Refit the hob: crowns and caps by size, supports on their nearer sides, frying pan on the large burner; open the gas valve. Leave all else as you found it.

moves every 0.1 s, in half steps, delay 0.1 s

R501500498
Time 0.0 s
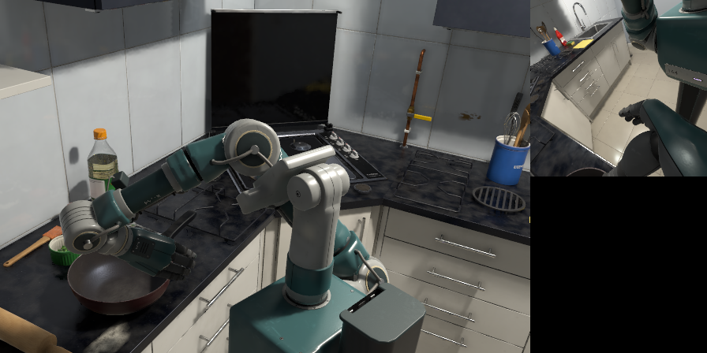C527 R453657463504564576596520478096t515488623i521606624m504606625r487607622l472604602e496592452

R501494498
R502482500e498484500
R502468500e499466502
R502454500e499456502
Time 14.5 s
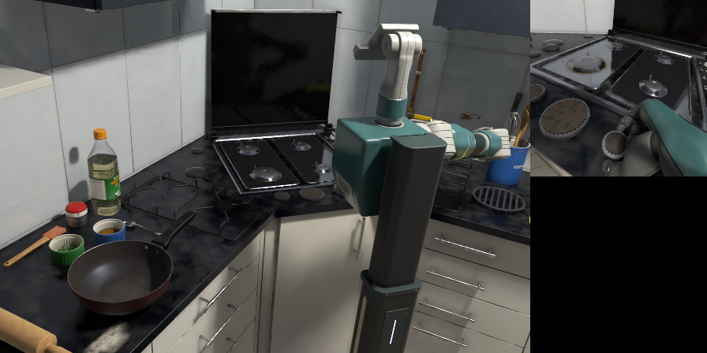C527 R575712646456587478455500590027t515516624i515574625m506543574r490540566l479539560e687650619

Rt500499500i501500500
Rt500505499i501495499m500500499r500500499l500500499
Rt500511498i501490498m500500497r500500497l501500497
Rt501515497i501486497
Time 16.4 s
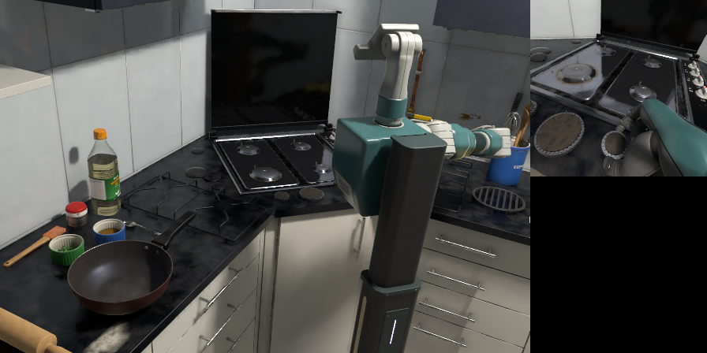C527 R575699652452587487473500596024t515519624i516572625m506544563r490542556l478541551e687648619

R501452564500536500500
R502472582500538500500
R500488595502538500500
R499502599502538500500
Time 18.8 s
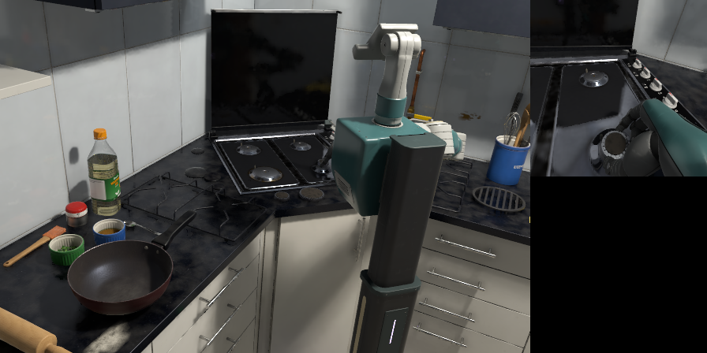C527 R565707694452586515530500595024t515519624i516572625m506544563r490543556l478542551e661661638

hold
hold
R497500497
R498502499
R498506500
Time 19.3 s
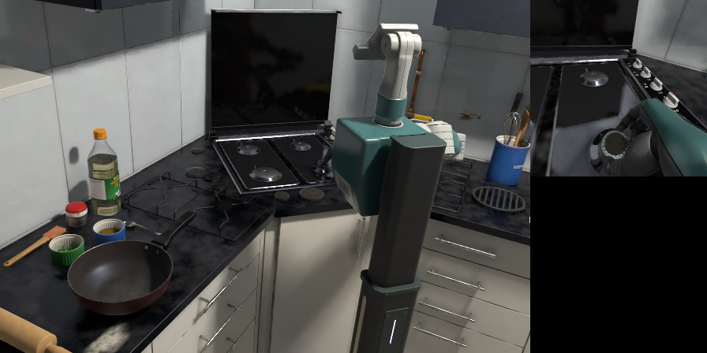C527 R565707694452586515530500595024t515519624i516572625m506544563r490543556l478542551e661662638

R498508500
R498508500
R498506499
R498504499
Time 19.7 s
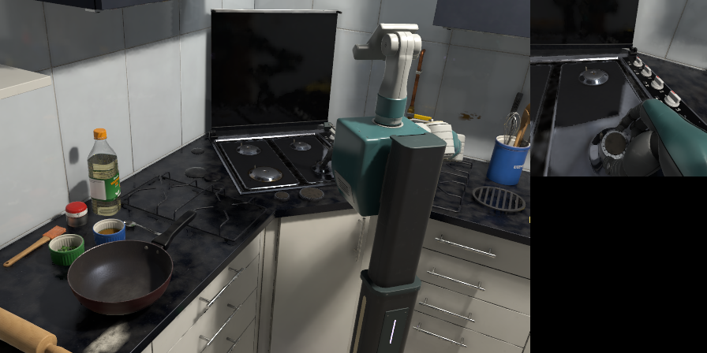C527 R565709694452586516531500595024t516519624i516572625m506544563r490543556l478542551e660662638

R500498498
hold
R498498499
hold
hold
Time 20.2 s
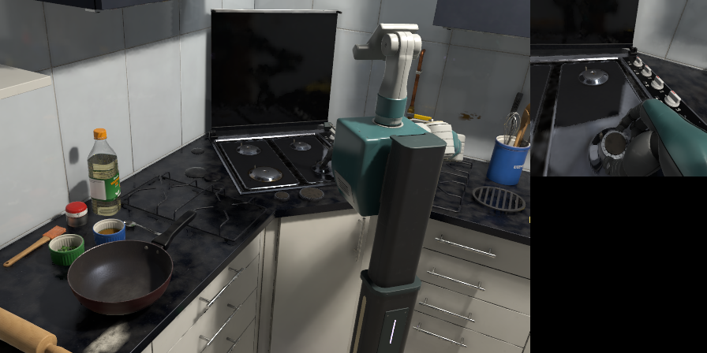C527 R565709694452586515530500595024t516519624i516572625m506544563r490543556l478542551e660662638

hold
R493500498
R492500500
R500502500
R506502501
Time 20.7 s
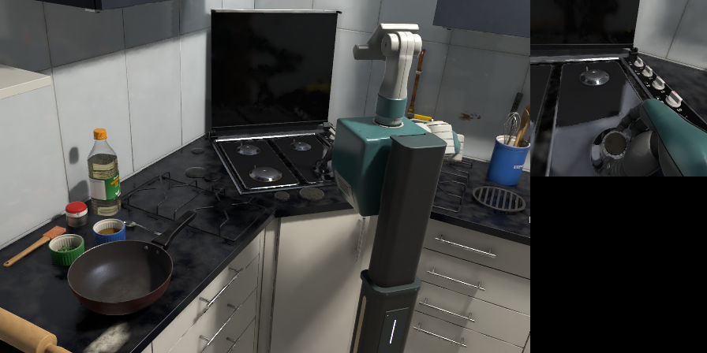C527 R565709695452586515530500595024t516519624i515572625m506544563r490543556l478542551e660662638

R505502495
R502502489
R498504492
R496504499
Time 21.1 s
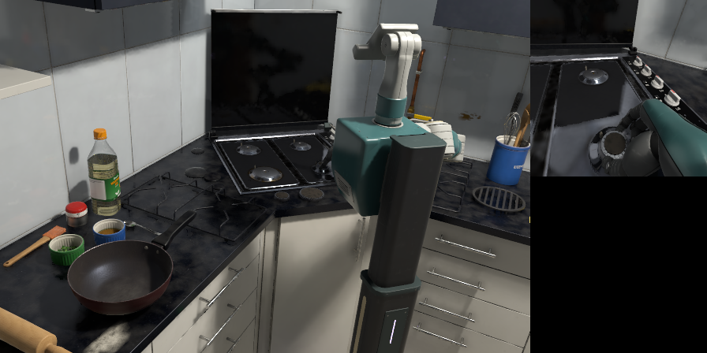C527 R566709694452586516531500595024t517519624i516572625m506544563r490543556l478542551e661662637

R496502501
Rt500511498i501490498
Rt500504500i500497500
Rt500499500i500501500
Rt500499500i500501500
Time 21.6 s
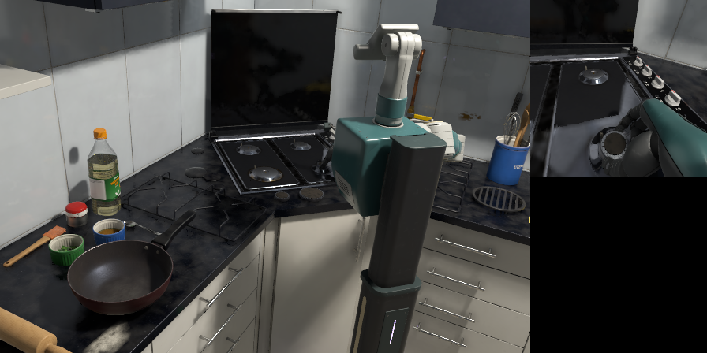C527 R565709694452586515530500595026t516518625i515573625m506544563r490543556l478542551e660662638

Rt500498500i500502500
Rt500498500i500502500
Rt500494500i500506500m500500502r500499501l500499501
Rt499489500i500510500m500499506r500497503l501497503
Rt498488500m500498507r500498506l500499504
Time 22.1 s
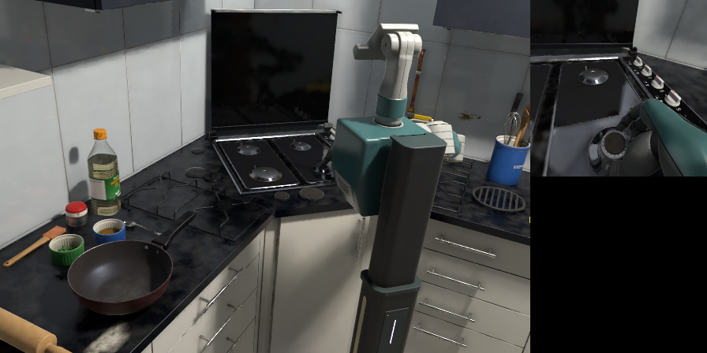C527 R565709694452586515530500595032t517514624i515578625m506544564r490542556l478541551e660663638

Rt498493500m500499507r500499504l501499503
Rt499500500m500500505r500500503l501500505
Rm500501504r500500502
R500496498t500503500i500501500r500500502l500500504
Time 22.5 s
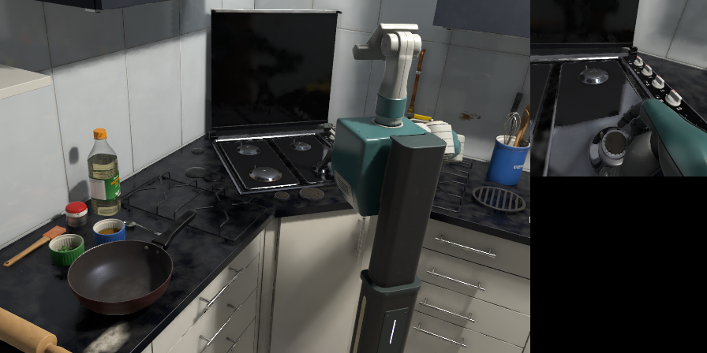C527 R565709694452586515530500595043t515506625i515584625m506543572r490540562l479539556e660663638

R500488498r500500502
R500478498r500500502
R507468494r500500502
R515464492r500500502
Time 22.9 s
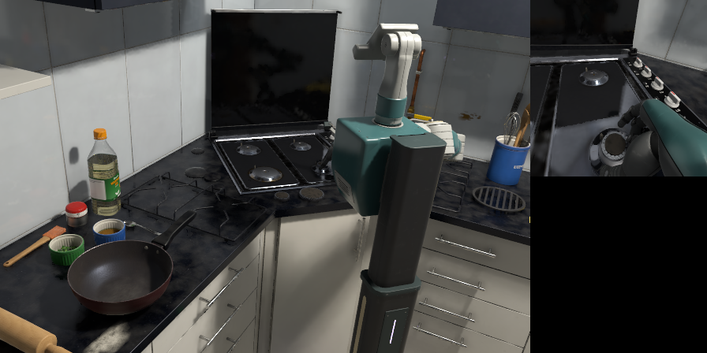C527 R566706694452586515530500595041t515508624i515585625m506544574r490540565l478539559e661661638

R513474493
hold
hold
hold
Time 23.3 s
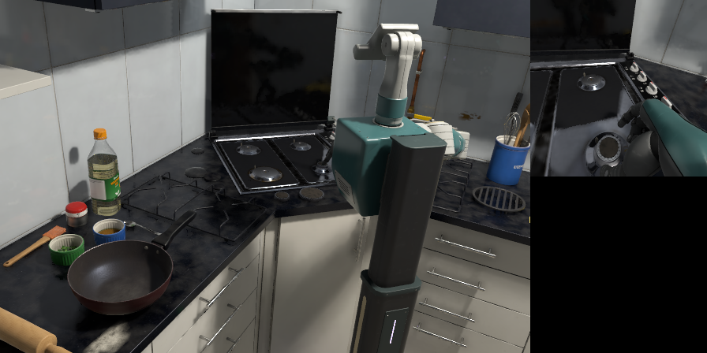C527 R568702693452586515531500595041t515508624i515585625m506544574r490540566l478540559e663659637

R498484492500502500500t500494500i500506500
R496468484500504500500t500488500i500512500
R490456461500508500500t500484499i500513500
R482458434500510498500t500485498i500512499
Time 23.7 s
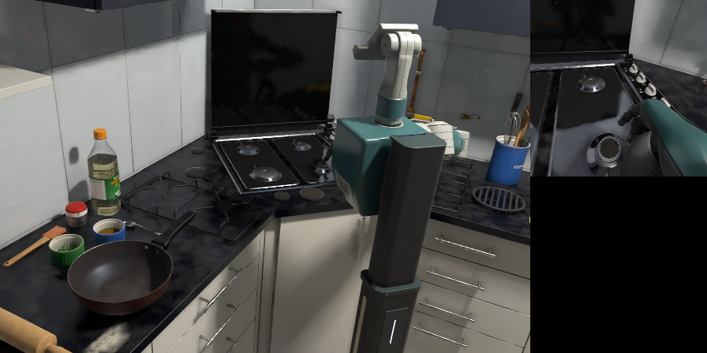C527 R567698692452586516533500595054t515500625i515594626m506544574r490540566l478540559e662658638

R477472413500510498500i500509498
R474490401500512500500t500495499
R472500396500512500500
R472500396500512500500e449514519
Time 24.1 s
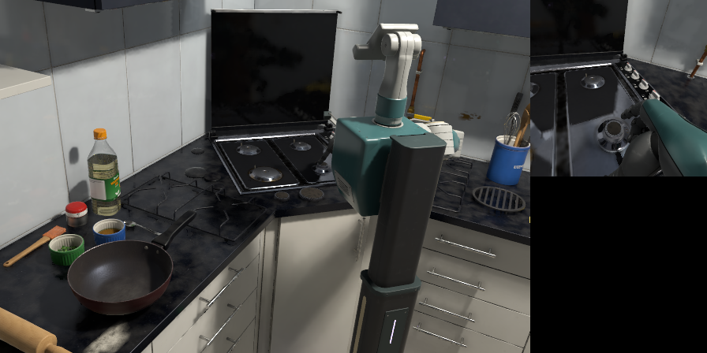C527 R562693674454586520540500592072t515488623i515605624m506544574r490540566l478540559e655662641

R472502396498510500500e437492528
R473504398498510500500e426478533
R474514401498512499500e416476535
R478526411500512498500e408480527
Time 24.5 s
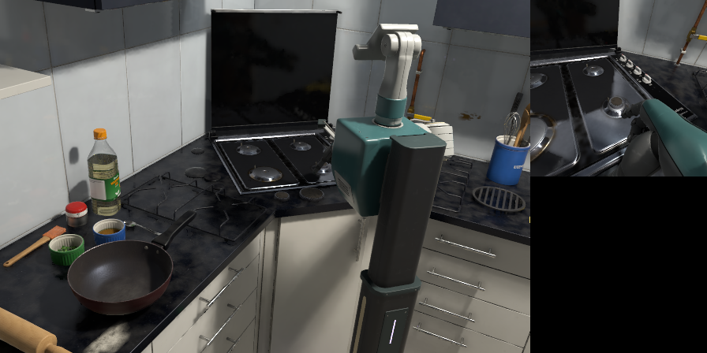C527 R557694652455586524547500588072t515488623i515606624m506544574r490540566l478540559e640659647

R481540424500510498500e416482520
R485548440498508499500e422470517
R490544459498508499500e439472513
R494532475e460484506
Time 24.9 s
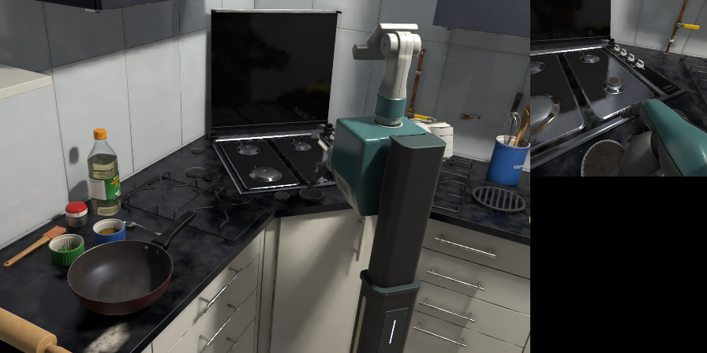C527 R553702638458587527554500584072t515488623i515606624m506544574r490540566l478540559e623654651

R497518486e482492502
hold
hold
hold
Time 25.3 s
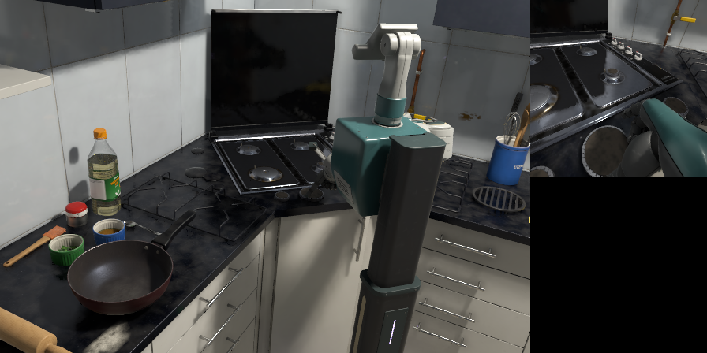C527 R552706636458587527555500584072t515488623i515606623m506544574r490540566l478540559e620653651

hold
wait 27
R495504497e494494501
R493508498e488488503
R491510498e486488501
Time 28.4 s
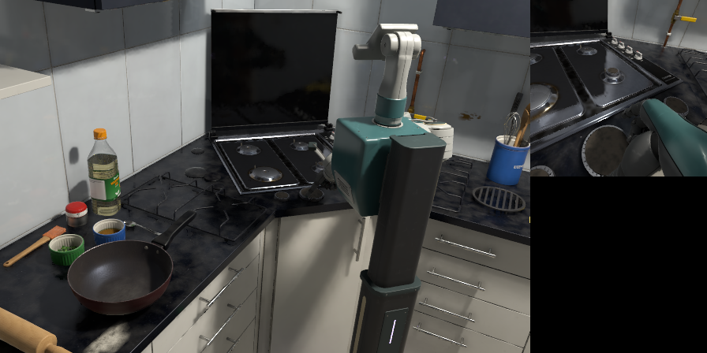C527 R551707636458587527555500584072t515488623i515606623m506544574r490540566l478540559e619652652

R492510500e488488501
R494510499e488484503
R494510499e488484503
R493510498e485490499
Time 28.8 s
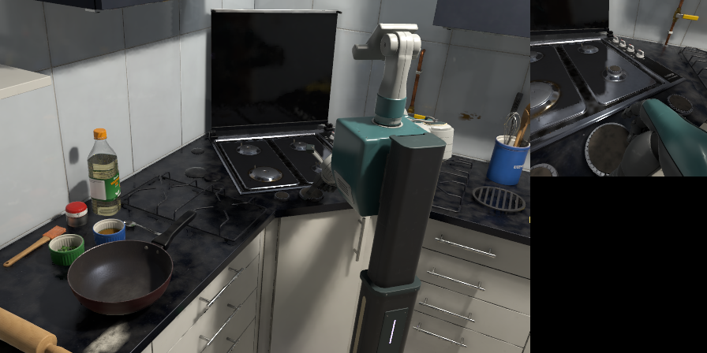C527 R550709636458587527555500584072t515488623i515606623m506544574r490540566l478540559e616649652

R493508498e486486501
R495508497e486484501
R496508499e490488500
R498510499e492492500
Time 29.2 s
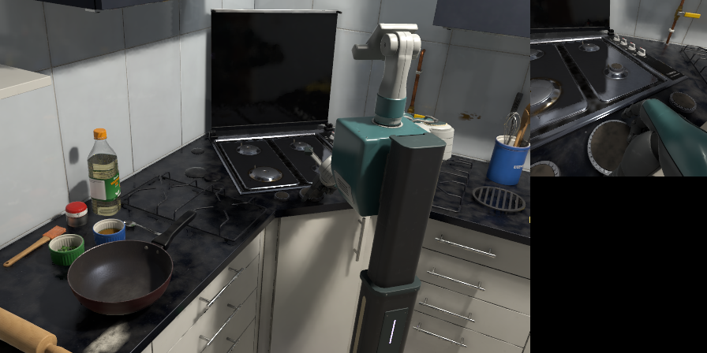C527 R549711636458587527555500584072t515488623i515606623m506544574r490540566l478540559e613647652

R500510498e490488500
R500510498e488484501
R500508498500502500500e490488500
R499508496e488486501
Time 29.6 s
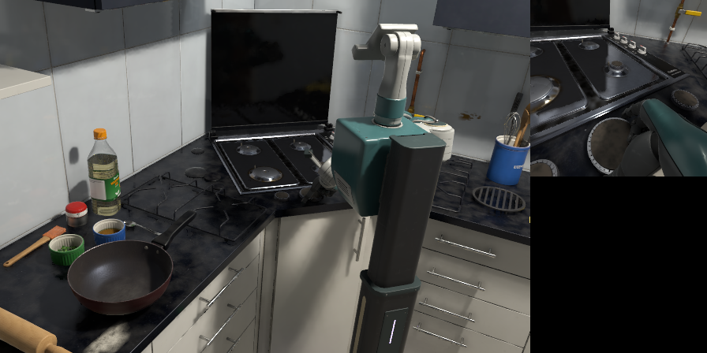C527 R549713637458587527555500583072t515487623i515606623m506544574r490540566l478540559e611644653

R498500499500500500500e504502501
R498498499
hold
hold
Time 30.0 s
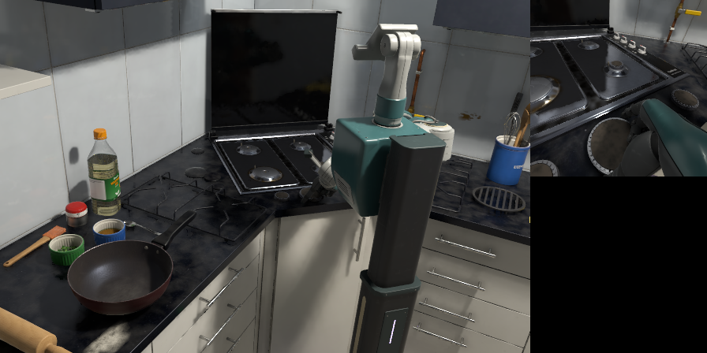C527 R549713637458587527555500583072t515488623i515606623m506544574r490540566l478540559e611645653

hold
hold
R499498496e496490501
R499496496t500508501i500491502e492482502
Rt500510502i500489502
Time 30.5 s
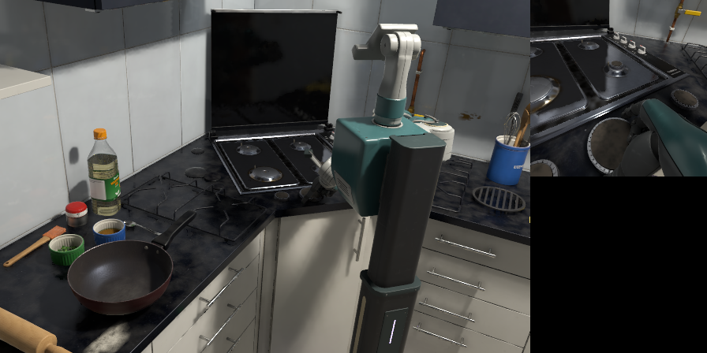C527 R549712636458587527555501584066t515492624i515601625m506544574r490540566l478540559e610643653

Rt500509501i500490501
Rt500507500i500493500
Ri499493500
Rt500504501i500494501
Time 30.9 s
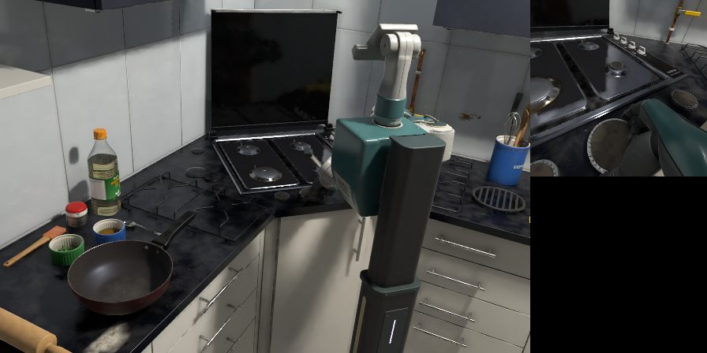C527 R549712636458587527555500584057t516498624i516596625m506544574r490540566l478540559e610642653

Rt500509502i500489502m500500498r500500498l501500498
Rt500515502i500483502m500500497r500500497
Rm500500497l501500497
Rt499515501m500500497r500500497
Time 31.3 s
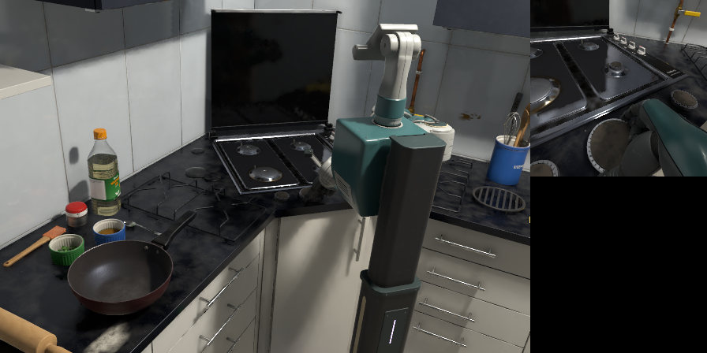C527 R549712636458587527555500583056t516498625i515594625m506544571r490540563l479540556e610642653

Rm500500497r500500497l500500498
Rm500500497l500500498
Rm500500497r500500497l500500498
R498500499
R496486501500496498500m500500497r500501497l500501498e499474502
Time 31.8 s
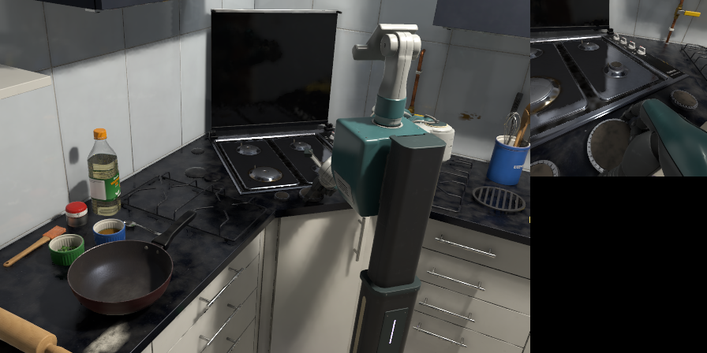C527 R549712636458587527555500583056t515498625i515594625m506544567r490540559l479540554e610642653

R496468507500492498500e499442504
R489442515500486500500t501515501i501484501m500500497l500501498e514422507
R484426527500482500500
R473430548500476500500m500501498r500501499l500501499
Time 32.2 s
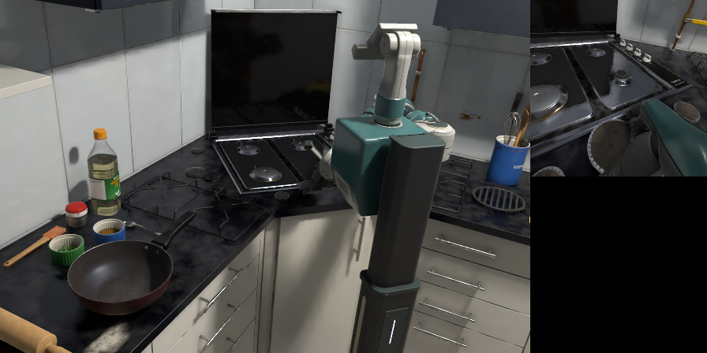C527 R547701640456587523547500588056t515498625i515594625m506544564r490541557l478541552e613628654

R458446566500474500500
R450468580500474500500
R445488586500476500500t500515501r499501499l500500499e537490499
R445504586502476500500e527508502
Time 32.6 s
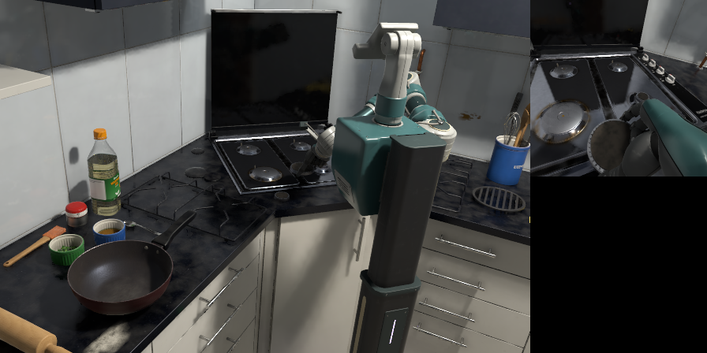C527 R538694656453587514530501595056t515498625i515594625m506545563r490542557l478542551e622619653

R450514582502476501500e513514501
R457528570500478502500
R468540553500482500500
R478542534500486500500
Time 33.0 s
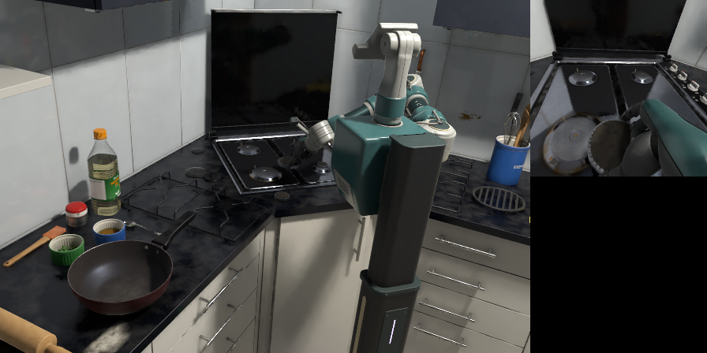C527 R529699672451587507514501599056t515498625i515594625m506545563r490542556l478542551e623623654

R484534520502490500500
R493520506
hold
hold
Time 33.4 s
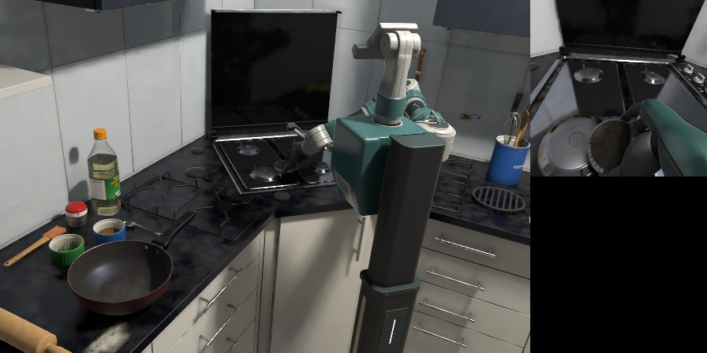C527 R527703675451587505510500600056t515498625i515594625m506545563r490542556l478542551e622626654

hold
R483500498
R465498498
R446496497
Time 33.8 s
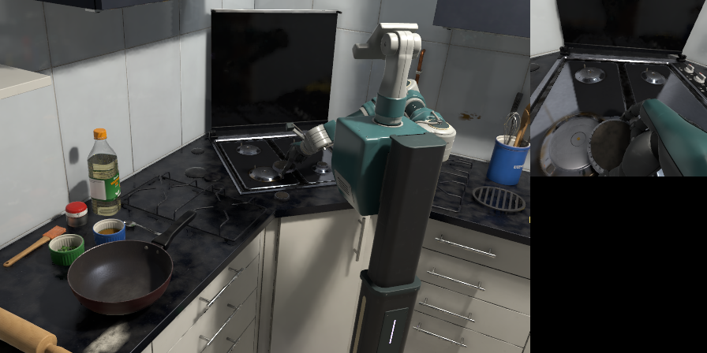C527 R524703675451587505510500599056t515498625i515594625m506545563r490542556l478542551e619626654

R437496497
R442502500
R455510501
R469516499
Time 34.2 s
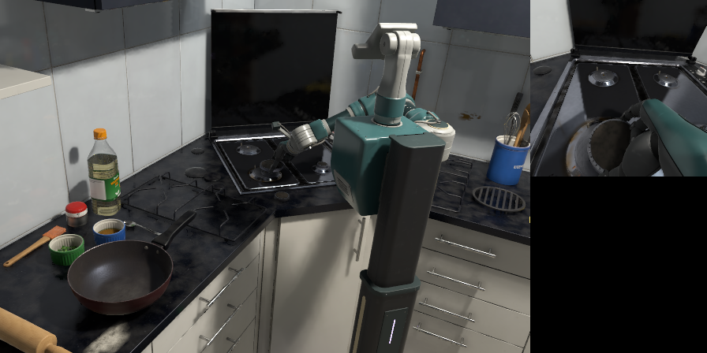C527 R511705675451587505510500599056t515498625i515594625m506545563r490542556l478542551e608628653

R479516499
R490510500
R498504499
hold
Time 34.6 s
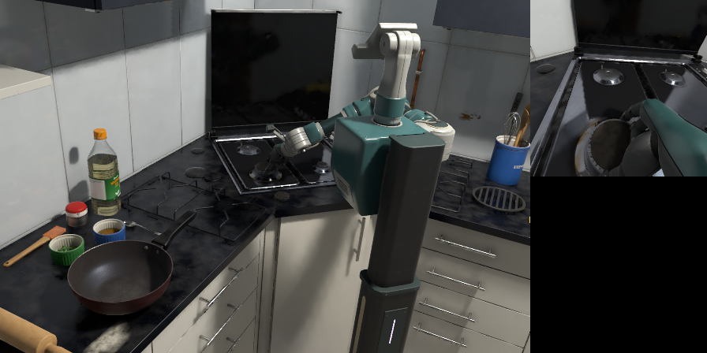C527 R509707675451587505510500599056t515498625i515594625m506545563r490542556l478542551e606630653

hold
hold
R498502499
R496506499
R496508499
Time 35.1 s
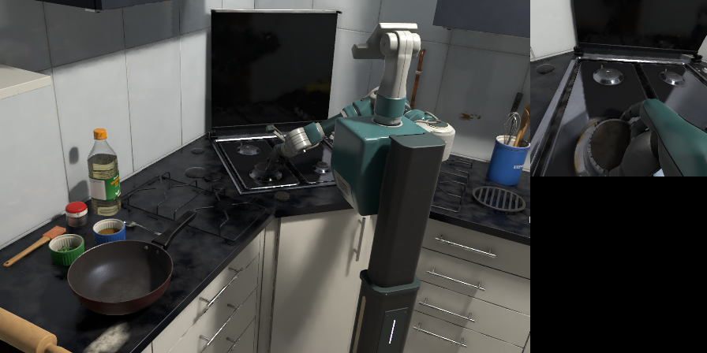C527 R509707675451587505510500599056t515498625i515594625m506545563r490542556l478542551e605631653

R496508501
R498506500
R500506498
R500498498
